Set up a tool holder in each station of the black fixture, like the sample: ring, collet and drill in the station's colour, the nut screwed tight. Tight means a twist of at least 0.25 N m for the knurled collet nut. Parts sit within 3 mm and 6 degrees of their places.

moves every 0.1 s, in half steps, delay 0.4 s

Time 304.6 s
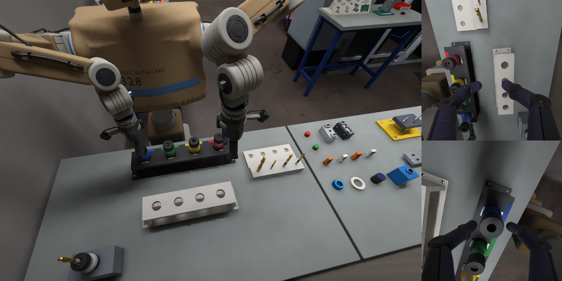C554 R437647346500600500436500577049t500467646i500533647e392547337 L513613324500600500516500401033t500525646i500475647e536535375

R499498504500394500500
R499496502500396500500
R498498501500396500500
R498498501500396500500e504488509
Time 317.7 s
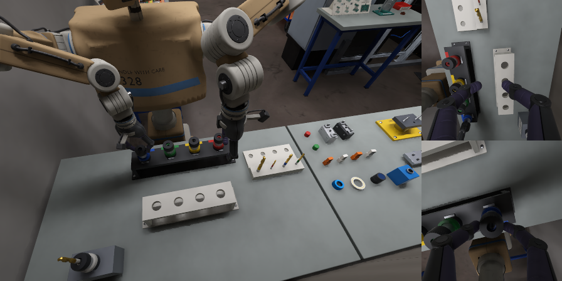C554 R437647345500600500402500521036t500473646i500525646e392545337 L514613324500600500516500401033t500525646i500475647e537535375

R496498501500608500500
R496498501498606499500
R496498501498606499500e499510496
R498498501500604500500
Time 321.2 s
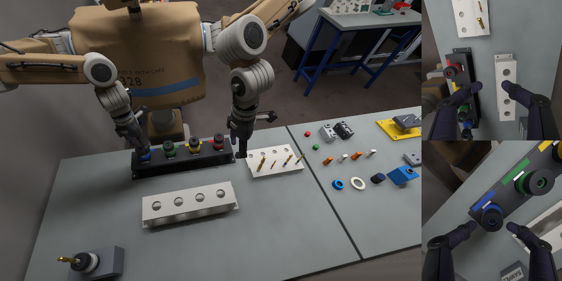C554 R436643345500600500586500448050t500466646i500533647e389554332 L522617328500600500516500401029t500524645i500478646e543537377

R467452453500502500500e456464515 L572564533
R457446438500488500500e449470513 L557574526
R450446426500464500500 L536590519e535564495
R447448423500446500500 L516598509e530580483
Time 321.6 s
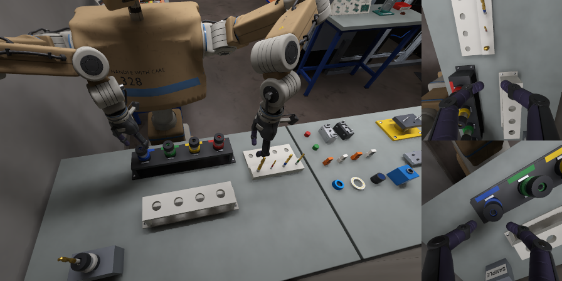C554 R434636341500600500593500463050t500466646i500533647e383547335 L544630336499600500516500401029t500524646i500478646e561545386

R448450421500438500500 L505598504e517572478
R449452423499436502500 L499592502e512570480
R450454426498442501500 L497570503
R453456431498448501500 L497548503
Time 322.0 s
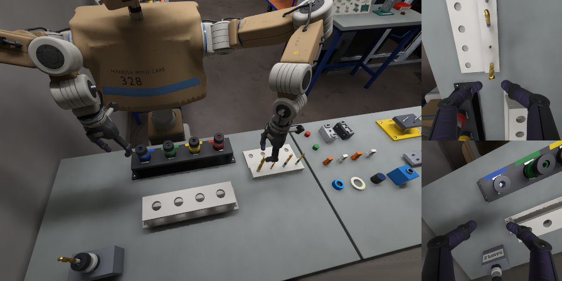C554 R424625326501600500599499486050t500466646i500533647e372541338 L552649340500600500516500401031t500524646i500476647e569558387

R461464445498460501500 L496522501
R473476463498474501500 L496506501
R484488483498488501500
R493494496
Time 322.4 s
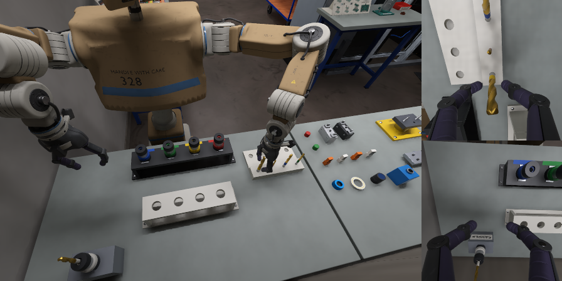C554 R414616309501600501596499528050t500466646i500533647e369536342 L553665340500600500516500401031t500524646i500476647e571569384

R498498501
R497500503500500500500
hold
R497498503
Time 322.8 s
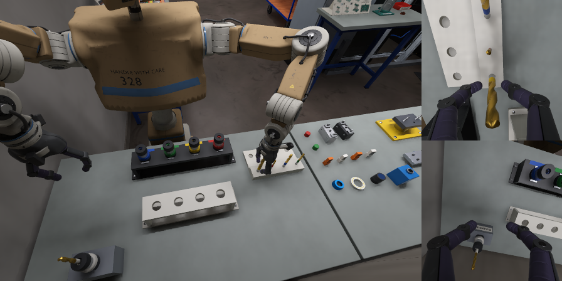C554 R411613304500600500592500539050t500466646i500533647e370535343 L553666340500600500516500401031t500524646i500476647e571570384

L498494501
hold
hold
L498496501
hold
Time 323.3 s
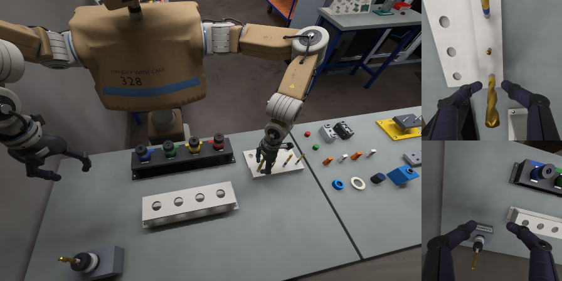C554 R411613304500600500592500539050t500466646i500533647e370535343 L553666340500600500516500401031t500524646i500476647e571570384

hold
L498502501
L498506501t500495500i500505500
L498504501
Lt500495500
Lt500495500i500505500
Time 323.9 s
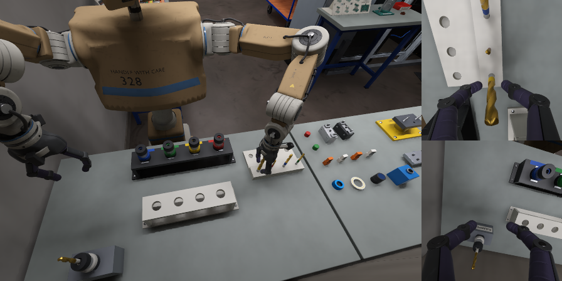C554 R411613304500600500592500539050t500466646i500533647e370535343 L553666340500600500516500401031t500524646i500476647e571570383

Lt500495500i500505500
Lt500495500i500505500
Lt500495500i500505500
Lt500495500i500505500
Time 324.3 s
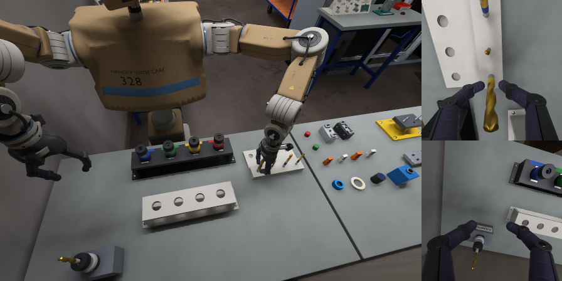C554 R411613304500600500592500539050t500466646i500533647e370535343 L553667339500600500516500401021t500518646i500481647e571570383

Lt500495500i500505500
Lt500498499i500504498
Lt500495497i500510496
Lt500491495i500515493
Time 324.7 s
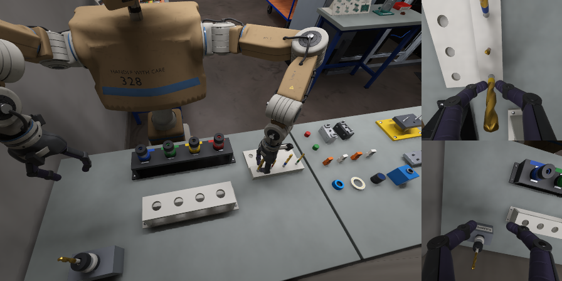C554 R411613304500600500592500539050t500466646i500533647e370535343 L553667339500600500516500401010t500513646i500486647e571570383

hold
Lt500490496
Li500514494
L498492501
L498488501
